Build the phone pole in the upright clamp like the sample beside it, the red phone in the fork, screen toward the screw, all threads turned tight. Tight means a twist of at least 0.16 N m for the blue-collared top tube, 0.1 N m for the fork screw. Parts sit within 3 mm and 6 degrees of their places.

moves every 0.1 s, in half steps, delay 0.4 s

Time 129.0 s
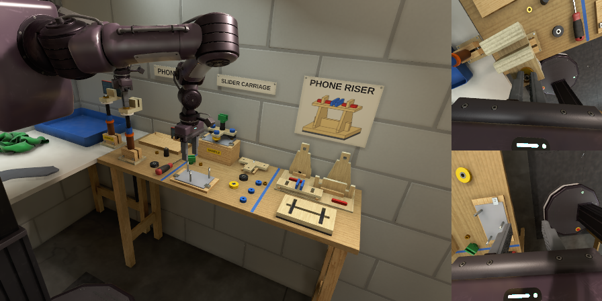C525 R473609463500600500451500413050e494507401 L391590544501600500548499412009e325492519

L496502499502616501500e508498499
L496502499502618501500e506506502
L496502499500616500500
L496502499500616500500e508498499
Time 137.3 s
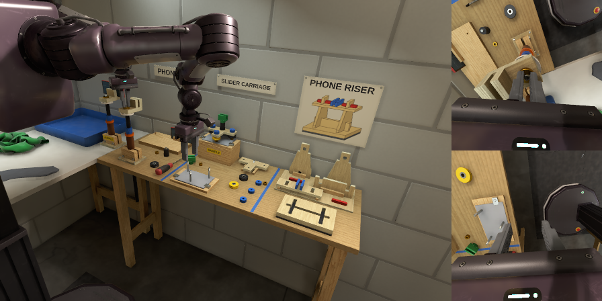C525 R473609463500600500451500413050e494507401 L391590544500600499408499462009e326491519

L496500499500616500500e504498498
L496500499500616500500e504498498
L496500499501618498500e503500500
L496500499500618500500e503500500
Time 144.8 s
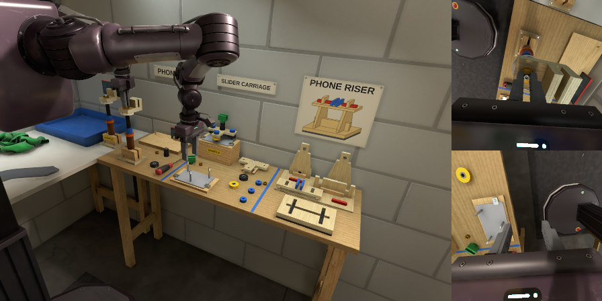C525 R473609463500600500451500413050e494507401 L391590544500600500537500593009e326491519

hold
hold
hold
hold
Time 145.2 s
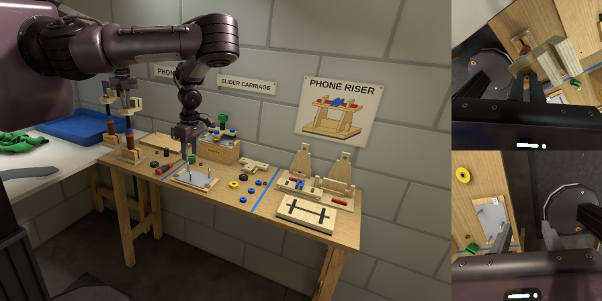C525 R473609463500600500451500413050e494507401 L391590544500600500590500543009e327489518

hold
hold
L497500498500450500500
L497500498500400500500
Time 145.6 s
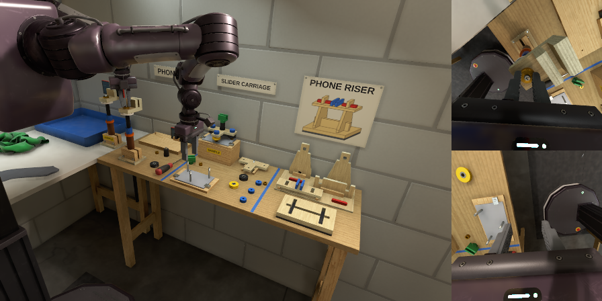C525 R473609463500600500451500413050e494507401 L390590544500600500590500543018e327489518

L497500498500384500500
L496500499500384500500
L496500499500382500500
L497500498500382500500
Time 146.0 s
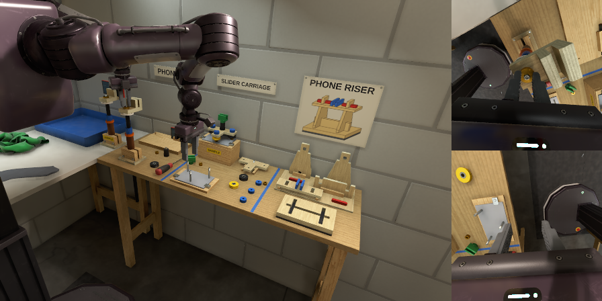C525 R473609463500600500451500413050e494507401 L391590544500600500569500573018e326491519

L497502498500384500500e503510502
L497502498500384500500e507500500
L500500497500384500500e507502500
L498502499500382500500e507502500
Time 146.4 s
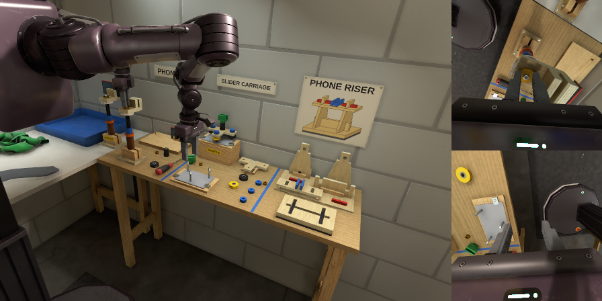C525 R473609463500600500451500413050e494507401 L390590544500600500498500600018e324496520

L497502498500384500500e508496499
L497500498502384501500e506498499
L497500498502382501500e506498499
L497502498500382500500e503502500
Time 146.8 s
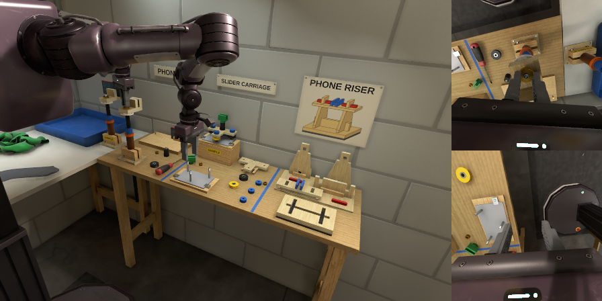C525 R473609463500600500451500413050e494507401 L390590544499600500421500561018e324498521

L498502499500384500500e503500500
L496502499500384500500e502504501
L497500498500384500500e503498500
L497502498500382500500e506498499
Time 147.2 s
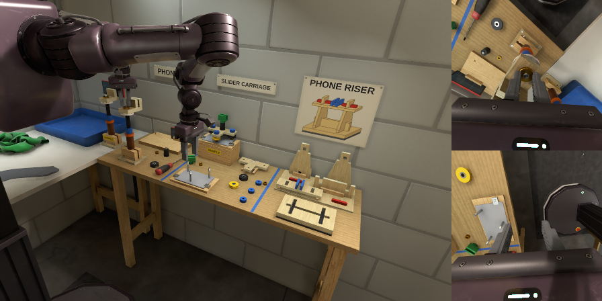C525 R473609463500600500451500413050e494507401 L390590544499600500403499476018e324497521

L498500499500382500500e506498499
L498502499500384500500e503502500
L498502499500384500500e503500500
L497502498500382500500e500500500
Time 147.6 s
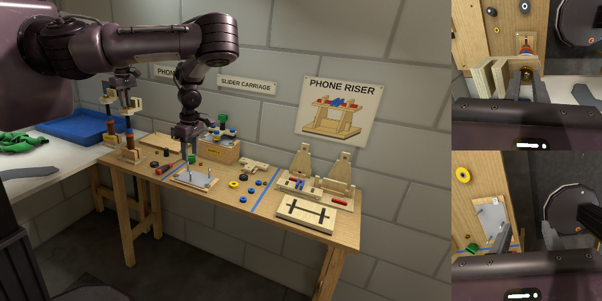C525 R473609463500600500451500413050e494507401 L390590544500600499457499410018e323498521

L497504498500382500500e504504501
L497504498500392500482
L496502499500434500500e502506501
L496502499501476498500
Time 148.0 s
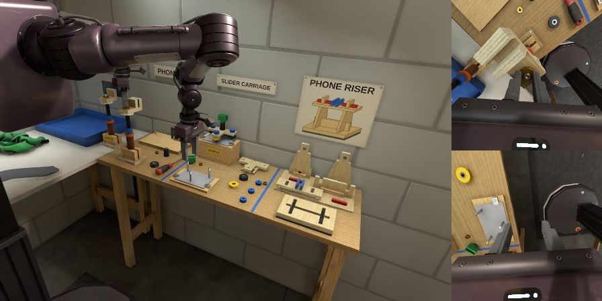C525 R473609463500600500451500413050e494507401 L391590544500600500553500415018e323498521

hold
L496502499500500500500
hold
hold
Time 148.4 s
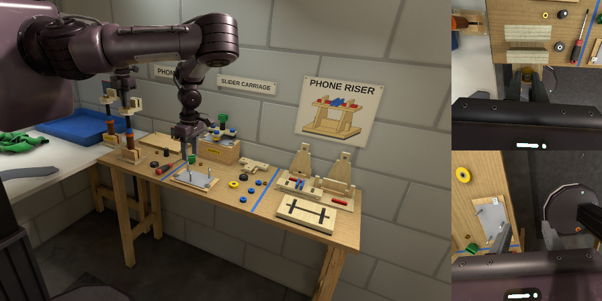C525 R473609463500600500451500413050e494507401 L391590544500600500588500453010e323500521

hold
L496502499500550500500
L496502499500600500500
L496502499500616500500e516472491
L496502499500616500500
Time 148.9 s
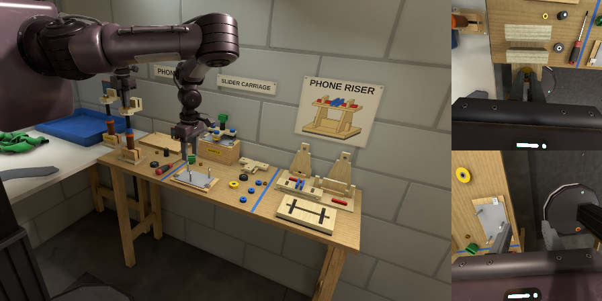C525 R473609463500600500451500413050e494507401 L391590544500600500589500454009e323499521

L496502499502618501500
L496502499502618501500e520470489
L496502499500616500500e515480493
L496502499500616500500e507494497
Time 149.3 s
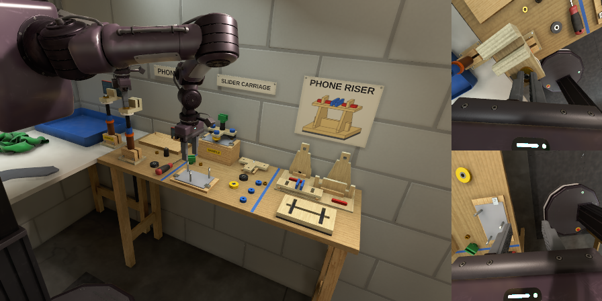C525 R473609463500600500451500413050e494507401 L391590544501600499527499404009e324495520

L496502499500616500500e506500499
L496502499500618500500e506500499
L496502499501618498500e506498499
L496502499501616498500e506500499
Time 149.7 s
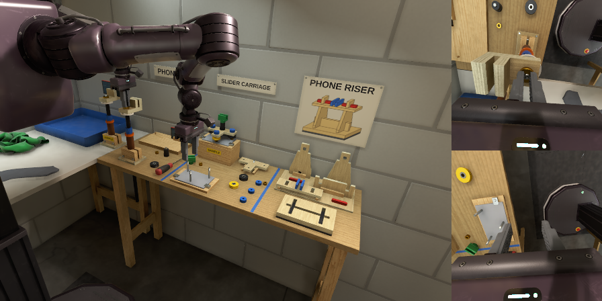C525 R473609463500600500451500413050e494507401 L391590544500600499452499413009e326491519

L496502499500616500500e506500499
L496502499500618500500e506498499
L496500499500618500500e504502501
L496500499501616498500
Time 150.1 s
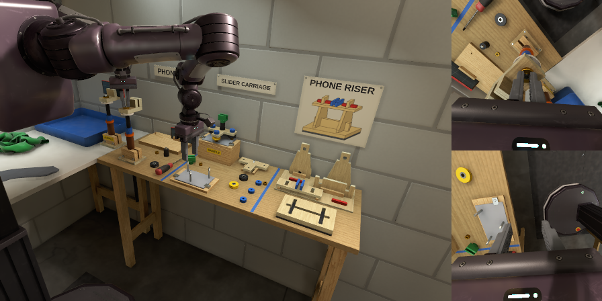C525 R473609463500600500451500413050e494507401 L391590544500600499400500494009e326491519

L496500499501618498500e504496498
L496500499502618501500e502504501
L496500499502616501500
L496500499500616500500e504496498
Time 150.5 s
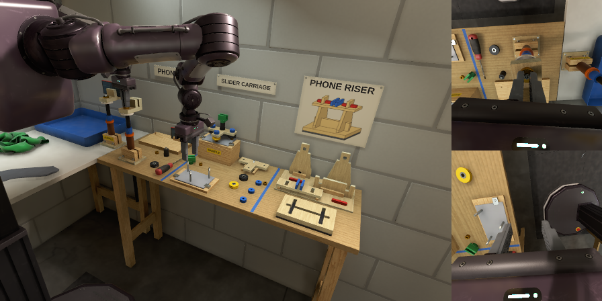C525 R473609463500600500451500413050e494507401 L391590544499600500425500566009e326491519

L496500499500616500500e502506501
L496500499500616500500
L496500499500618500500
L496500499500610500510
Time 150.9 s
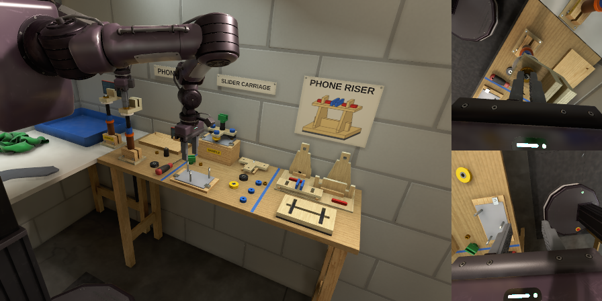C525 R473609463500600500451500413050e494507401 L391590544500600500516500599009e326490519

L496500499500568500509
L496500499500524500500
hold
hold
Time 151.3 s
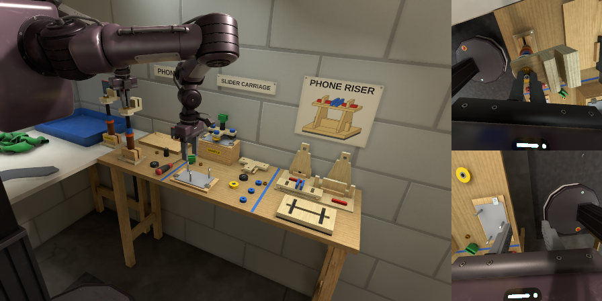C525 R473609463500600500451500413050e494507401 L391590544500600500586500552009e327487517

hold
hold
hold
hold
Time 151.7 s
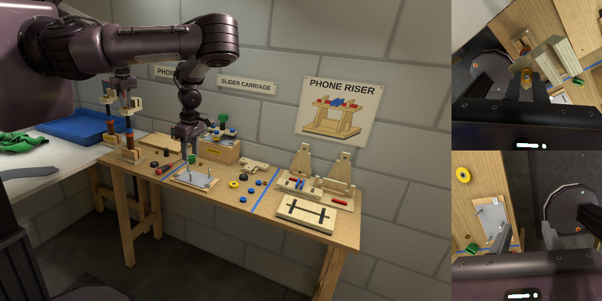C525 R473609463500600500451500413050e494507401 L390590544500600500591500542018e328487517

hold
L498502499
hold
hold
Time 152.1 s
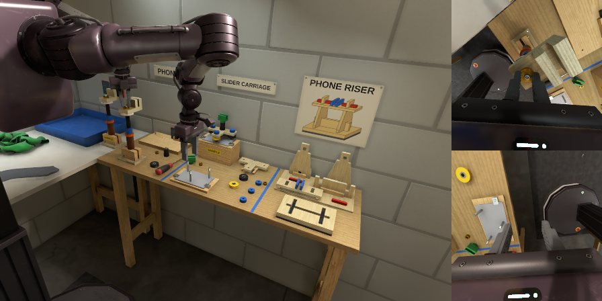C525 R473609463500600500451500413050e494507401 L391590544500600500591500543018e328486517

hold
L497500498501452498500
L497498498501404498500
L496500499500388500500
L496500499499386502500
L496500499500386500500
L497502498500388500500
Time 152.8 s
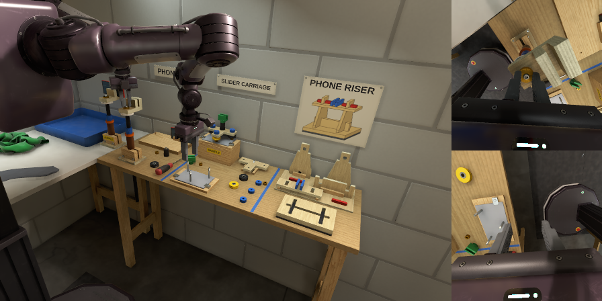C525 R473609463500600500451500413050e494507401 L391590544501600500583499555018e327487517

L497502498500388500500
L497500498500388500500
L497500498500388500500e504504501
L497502498500388500500e508494499
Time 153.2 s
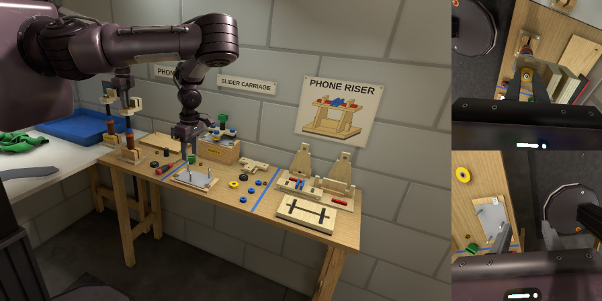C525 R473609463500600500451500413050e494507401 L391590544500600501502499600018e324495520

L497502498500386500500e508494499
L497502498500386500500e506498499
L498500499500388500500e506500499
L498502499500388500500e504504501
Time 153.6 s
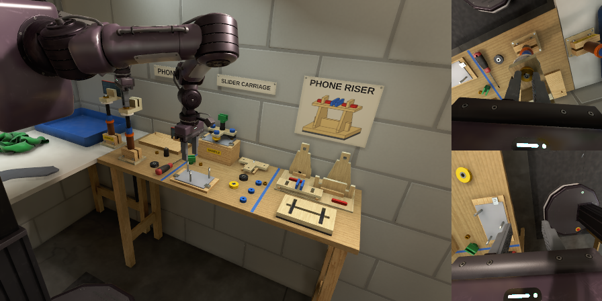C525 R473609463500600500451500413050e494507401 L391590544499600500433500574018e324498521

L497502498500386500500e504502501
L497502498500386500500e504504501
L497502498500388500500e506500499
L497502498500388500500e503500500
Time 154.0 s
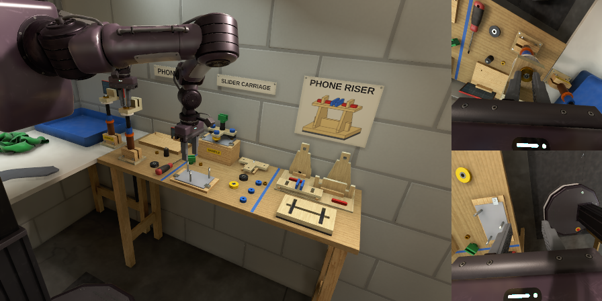C525 R473609463500600500451500413050e494507401 L391590544499600500400499498018e324497521

L498502499500386500500e503498500
L497504498500394500482
L496504499500436500500
L496502499500478500500
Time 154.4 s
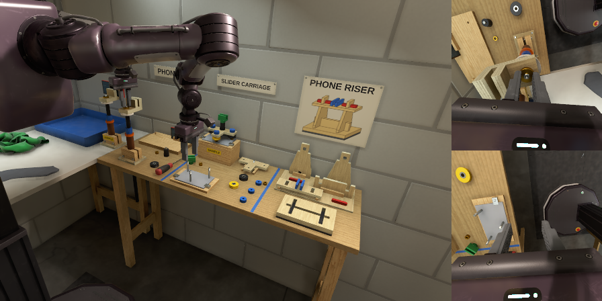C525 R473609463500600500451500413050e494507401 L391590544500600499437499422018e324498521

hold
hold
hold
hold
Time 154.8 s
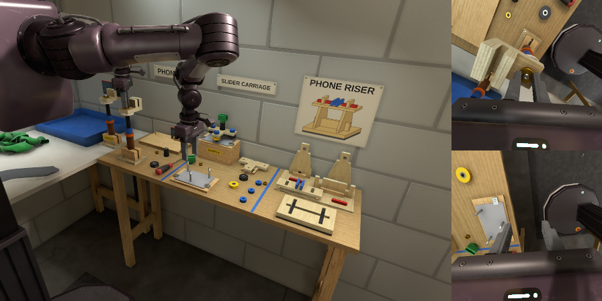C525 R473609463500600500451500413050e494507401 L391590544500600500502500400018e323500521

hold
L498502499500548500500
L498502499500596500500e515476493
L498502499501610498500
L498502499501612498500
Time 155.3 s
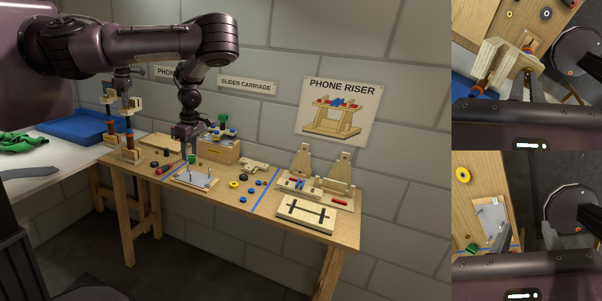C525 R473609463500600500451500413050e494507401 L391590544500600499504499400009e323500521

L497502498500614500500e514472490
L497502498500614500500
L497500498500612500500e512484494
L497500498500612500500
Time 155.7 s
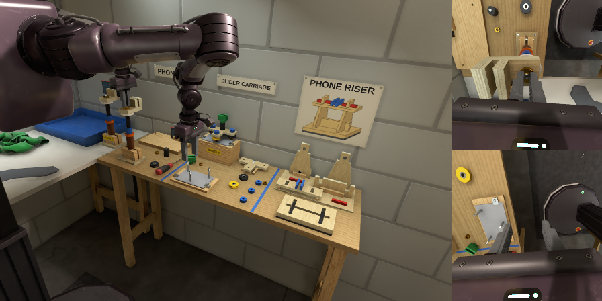C525 R473609463500600500451500413050e494507401 L391590544500600499441499420009e324496520

L497500498500614500500e507496497
L497500498501614498500e503506502
L497500498501612498500
L497500498500612500500e503500500
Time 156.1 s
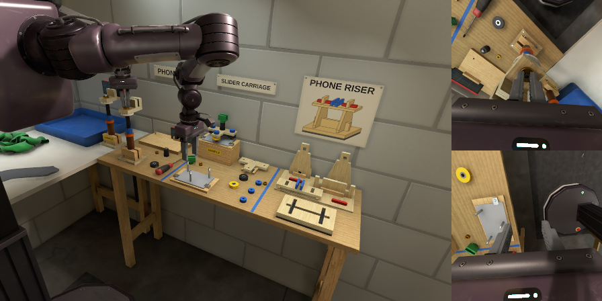C525 R473609464500600500451500413050e494507401 L391590544499600499400499503009e327490518

L497500498500614500500
L497500498500614500500e503500500
L497500498500612500500e504502501
L496500499500612500500e504502501
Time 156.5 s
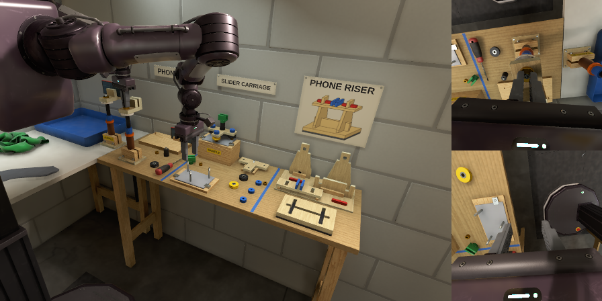C525 R473609464500600500451500413050e494507401 L391590544500600500430499571009e327490518

L496500499500614500500e503500500
L496500499500612500500
L496500499500612500500
L498500499500606500510
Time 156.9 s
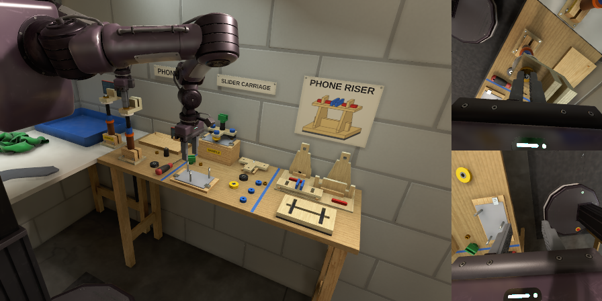C525 R473609463500600500451500413050e494507401 L391590544500600500519500598009e326490519

L498500499500566500509
L497500498500524500500
hold
hold
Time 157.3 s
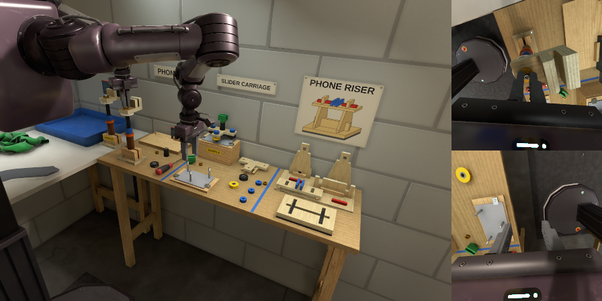C525 R473609463500600500451500413050e494507401 L391590544500600500580500560009e327488518

hold
hold
hold
R486510517500514500500e500512524 L498476499
R471522538500532500500e497518554 L498450499501494498500
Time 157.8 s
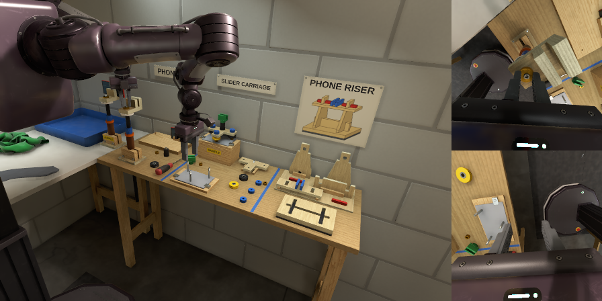C525 R473609463500600500451500413050e494507401 L391590544500600500590500543018e328486517

R458532556500546500500 L497444500501466498500
R450536568501554498500 L494452498500436500500
R446540574501560498500 L494456501500416500500
R447542575500562500500 L496462499498408499503
R446542574500562500500 L497466498498404499500
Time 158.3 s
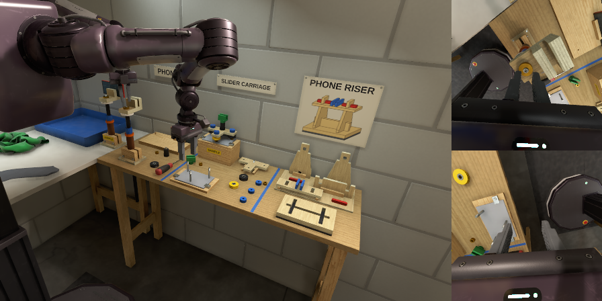C525 R469612469500600500437500422050e493509406 L391583544500600501588499547018e327483516

R446542574503562500500 L497466498499404502511
R447542573503562500500 L498466496499404502500e509488494
R449542572500562500500 L499466494500404500510e511478488
R448540574500560500500 L500466497500406500500e511472484
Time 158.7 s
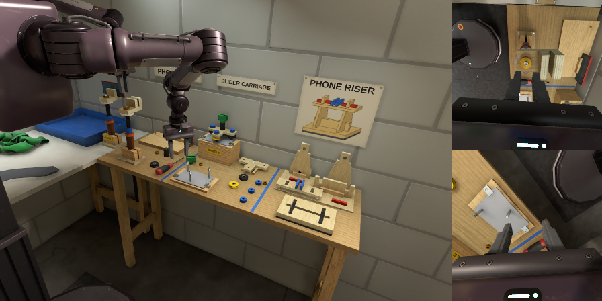C525 R458621486500600499409500458050e488515426 L391573544500600500542499591018e324483515

R447540573503560500500 L498466496500404500508e512476486
R449542569503558500500 L497464498500404500500e512478486
R456546562501552498500 L500464497500404500507e514474483
R472548539501534498500 L500466497500404500500e515472481
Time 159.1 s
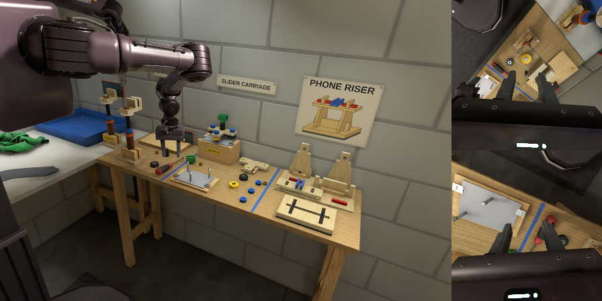C525 R447631503500600499400500504050e478525443 L391566544500600500470500595036e323481515

R490544515503514500500 L500466497500404500504e512480486
R499528502502504501500 L501464496500404500500e513482485
L502464494500406500500e515478481
R502500497 L499466494499404502500e517478483
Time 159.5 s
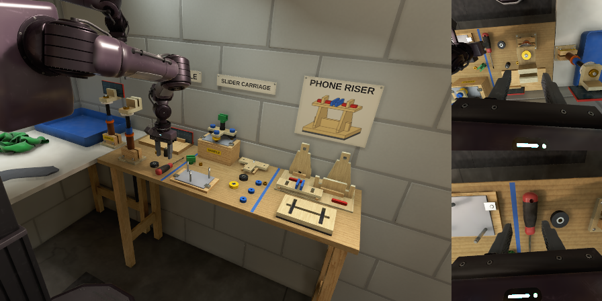C525 R436641518500600499411500545050e459537458 L390557544500600500410500543051e324473510

L498466496499404502500e516480484
L498466499500404500500e515480481
L500466497500404500500e517480480
L500466497500406500500e518482481
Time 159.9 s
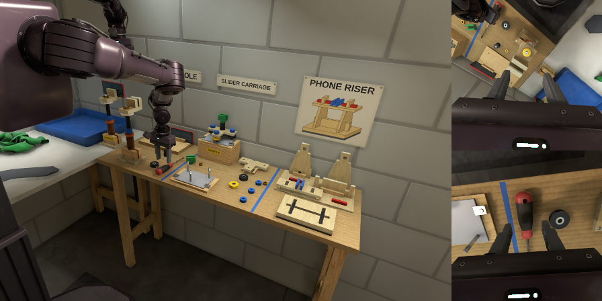C525 R436645519500600500411500546050e457539458 L390548544500600499404500472055e325469507

L498466496500406500500e517484483
L499468494500408500500e520484482
L501470496500416500500e521484481
L500478497500434500500e520488485
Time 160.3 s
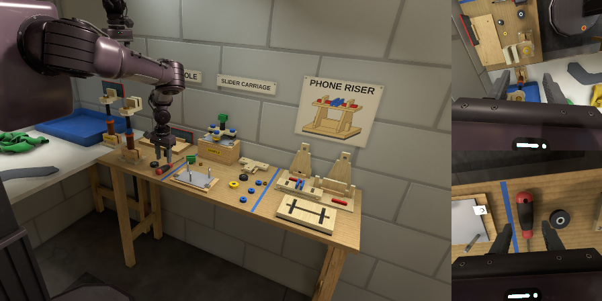C525 R436645519500600500411500546050e457539458 L391541544500600499440500420055e326465504

L500484497500452500500e517494493
L498494496500474500500
hold
hold
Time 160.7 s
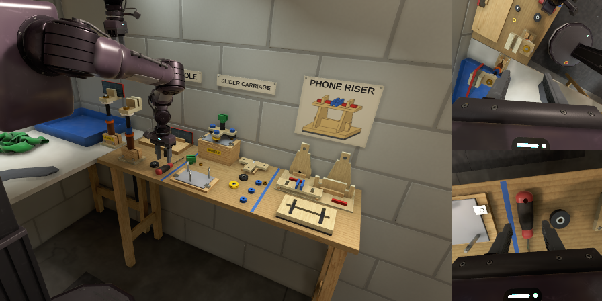C525 R436645519500600500411500546050e457539458 L391533544501600500507500400055e327460499

hold
hold
hold
hold
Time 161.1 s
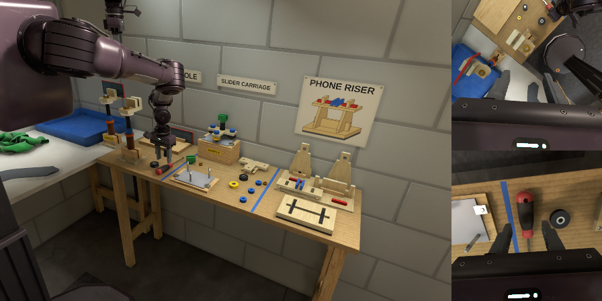C525 R436645519500600500411500546050e457539458 L390533544501600500518500402055e327460499

hold
L501502496
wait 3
R500518497
R500534497
R500540497501502498500
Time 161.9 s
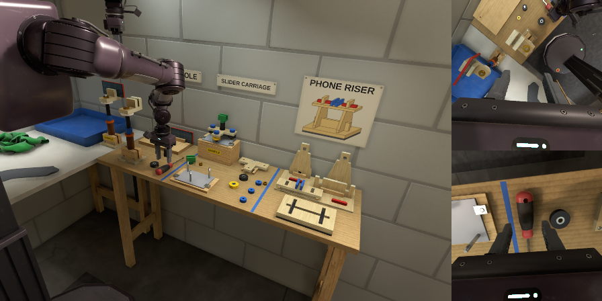C525 R436645519500600500411500546050e457539458 L391533544501600500518500402055e327460499

R501538498501502498500
R500538497
R501532496500500500460
R500520497500500500460
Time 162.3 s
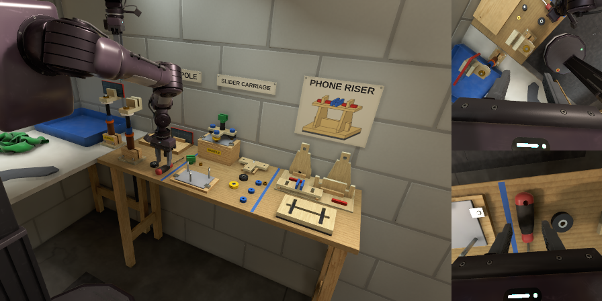C525 R436650519500600500411500546050e455541458 L391533544501600500518500402055e327460499

R501510498501502498460
R500504497501500498460
R498502496500500500467
L498502496
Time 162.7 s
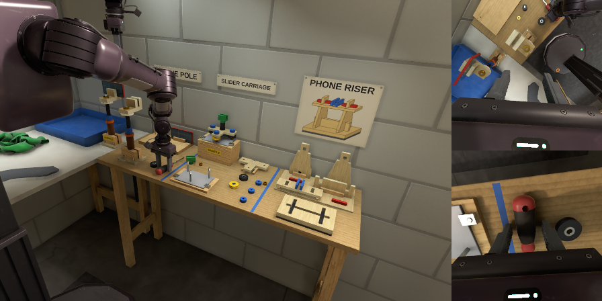C525 R437657519500600500412500547046e450546459 L391533544501600500518500402055e327460499

hold
hold
hold
R500474497
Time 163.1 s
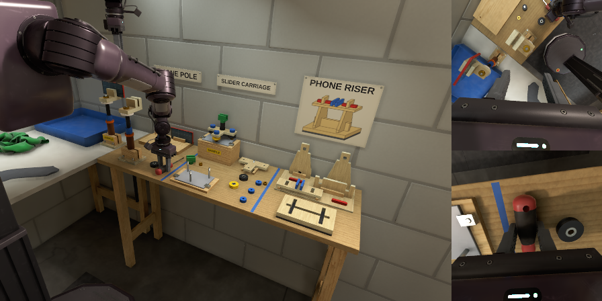C525 R437658519501600500412501548032e449546459 L391533544501600500518500402055e327460499

R500444497
R501416498
R496402495496506502500
R480398493485530511500
R460400491472556522500e483452525
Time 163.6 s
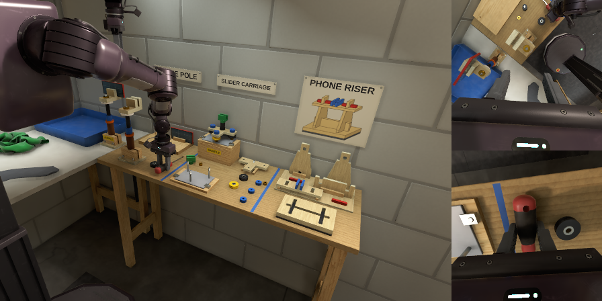C525 R436654519501600500412501548032e451545459 L391533544501600500518500402055e327460499

R445402491467572530500e481442523
R439400496468580539500e502440511
R436400497473584545500e539458483
R437400500480584549500e568492455
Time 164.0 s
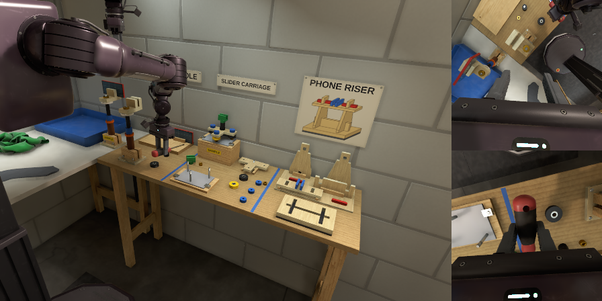C525 R433633518494600493421499561032e459535458 L391532544500600500518500402055e327460499

R437400502488584552500
R441398507497584554500
R445396513505582552500
R447394517513584551500
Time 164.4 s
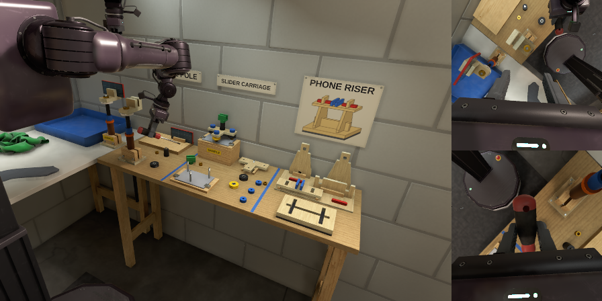C525 R420611518458590487469499595032e462524459 L390533544501600500518500402055e327460498

R449394520522584549500
R453392521531584546500
R457390519537584541500e497558424
R463392518541580536500e477564460
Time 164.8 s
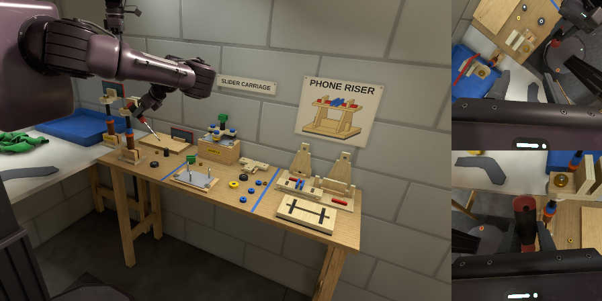C525 R406585521429563531539499592032e483539430 L391532544500600500518500402055e327460498

R473412518536566525500e456574493
R479434517528552515500e430590512
R482446519526546511500e403600523
R482466539519536508500e396586537
